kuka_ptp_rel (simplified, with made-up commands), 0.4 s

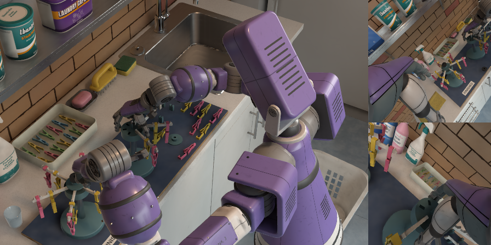R joints 78 28 -67 99 43 -84 54, 527 -41 180, 0 0 -100, 99 16 0, 91, tips 15 -6 125, 24 99 125, 7 100 125, -10 40 65. L joints 91 82 -29 101 102 -105 1, 329 399 449, 0 0 -100, -92 39 0, 90, tips 15 6 124, 23 -99 125, 6 -99 125, -10 -40 66. Torso joints 533. Base. Camera -263 1072 1477, 35 -65 -68, -88 -48 1

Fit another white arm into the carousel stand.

R: PTP_REL {A1 3.07, A2 -0.62, A3 2.07, A4 0.02, A5 2.84, A6 -3.38, A7 -0.99}
R: GRIP(90.3)
R: SET_ring({ring_x 0.0, ring_y 0.2, ring_z 1.2})
L: GRIP(90.2)
